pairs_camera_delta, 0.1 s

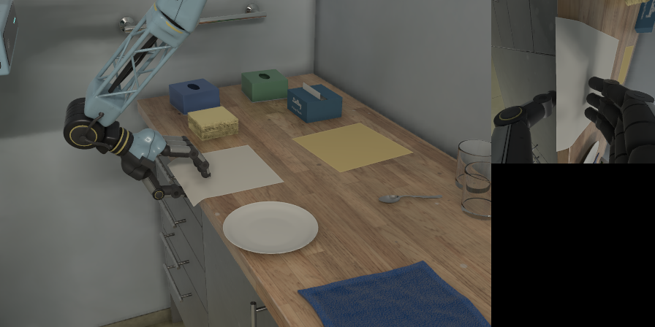R -129 34 1363, 74 42 53, 56 -82 -14, 46, tips 0 -35 175, 30 34 178, 0 34 178, -30 33 178. Camera 638, -2 -89 -45

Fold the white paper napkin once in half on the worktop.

position x=-2 y=-11 z=-7 grip=-9 thumb thumb_x=+0 thumb_y=+3 thumb_z=+0 index index_x=+0 index_y=-4 index_z=+0 middle middle_x=+0 middle_y=-5 middle_z=+0 ring ring_x=+0 ring_y=-5 ring_z=+0
